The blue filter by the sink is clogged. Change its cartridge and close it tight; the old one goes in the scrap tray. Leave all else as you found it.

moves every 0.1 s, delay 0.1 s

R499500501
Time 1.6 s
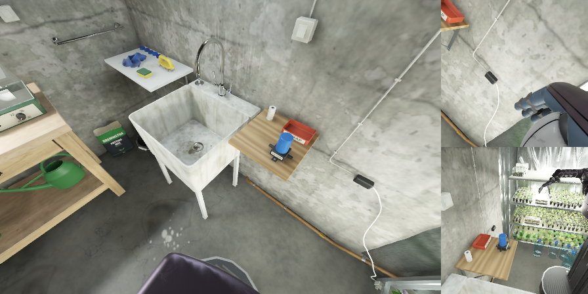C551 R616587238500600500557500582081t513490603i518589604m503590605r489590602l476588586e583545154

R499500502
R497501506501500502500
R494503513502500504500
R490506520503501507500e513509511
R486508529504501509500e519512517
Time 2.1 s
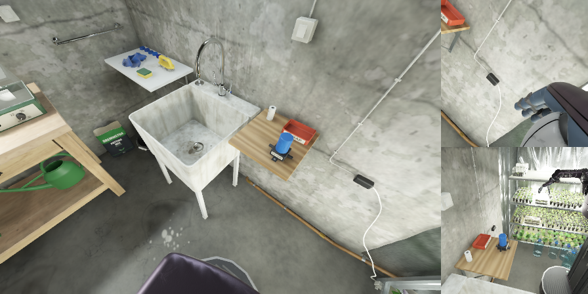C551 R614588241496600502558500582081t513490603i518589604m503590605r489590602l476588586e586546157

R481508536504501512500e524515523
R475508543504501514500e528514530
R469507548503501516500e530513536
R463505551502501516500
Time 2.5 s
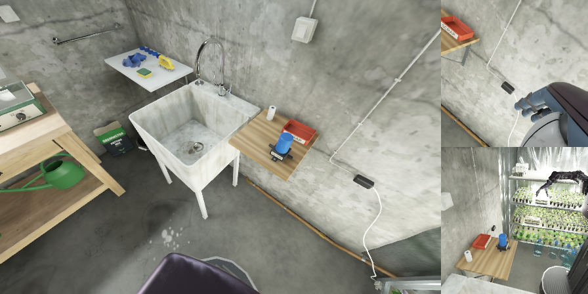C551 R606591255480598507558506581081t513490603i518589604m503590605r489590602l476588586e597552168

R458503551500501516500
R454502551498501515500
R450500549495501513500
R448499545493502510500
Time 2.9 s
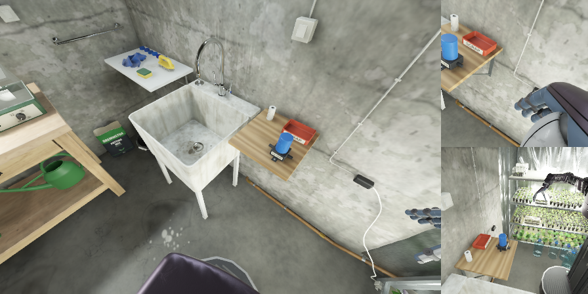C551 R589592275459591507557519580081t513490603i518589604m503590605r489590602l476588586e608557191

R446499539491503506500
R447500533490505502500
R450501527489506498500
R456502521490507495500
